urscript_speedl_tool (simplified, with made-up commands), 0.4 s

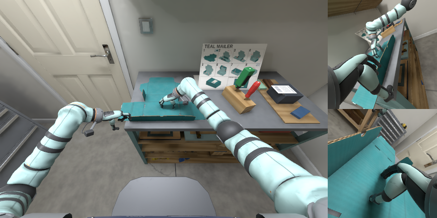R 24 531 450, 0 100 1, -99 0 15, 59, tips 12 3 104, 18 74 105, 4 75 105. L -196 470 286, 29 96 -3, -76 21 -62, 39, tips 12 -4 96, 12 -75 97, 5 -37 63. Base. Head 0 46. Camera 545, 0 77 63, 100 0 0

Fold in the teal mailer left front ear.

right: speedl(in_tool([0.007, -0.002, -0.035, 0.00, 0.00, -0.01]), a=5)
right: rq_move(52)
right: set_thumb([0.000, 0.000, 0.000])
right: set_index([0.000, 0.000, 0.000])
right: set_middle([0.000, 0.000, 0.000])
left: speedl(in_tool([-0.011, 0.000, 0.013, 0.00, 0.00, 0.00]), a=5)
left: rq_move(130)
left: set_thumb([0.000, 0.000, 0.000])
left: set_index([0.000, 0.000, 0.000])
left: set_middle([0.000, 0.000, 0.000])
set_base([0.000, 0.000, 0.000])
set_head([0.00, 0.00])
